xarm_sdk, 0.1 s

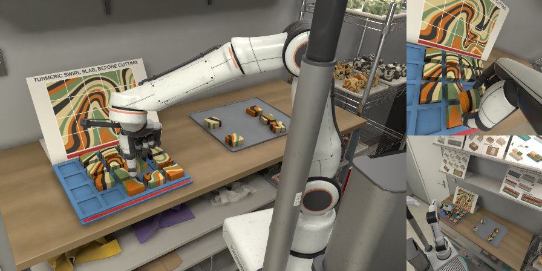R 376 403 93, 1 0 -100, 95 -31 1, 44, tips 21 21 177, 22 110 178, 9 63 94, -14 59 84, -30 58 76. Base. Camera -507 507 724, 80 -29 -52, -32 -95 4
arm.set_servo_cartesian([375.7, 403.5, 93.2, 179.3, 0.0, 72.0])
arm.set_gripper_position(273)
arm.move_thumb(21.0, 21.2, 177.0)
arm.move_index(21.7, 109.8, 177.8)
arm.move_middle(9.0, 62.9, 94.2)
arm.move_ring(-14.4, 59.4, 83.5)
arm.move_little(-30.4, 57.8, 76.2)
base.move(0.0, 0.0, 0.0)

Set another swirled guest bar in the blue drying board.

arm.set_servo_cartesian([349.5, 448.1, 89.4, 180.0, 0.0, 66.2])
arm.set_gripper_position(180)
arm.move_thumb(21.2, 26.7, 176.6)
arm.move_index(22.1, 104.3, 177.2)
arm.move_middle(9.0, 63.0, 94.2)
arm.move_ring(-14.3, 59.0, 83.8)
arm.move_little(-30.1, 57.6, 77.0)
base.move(-0.1, 0.1, 0.0)
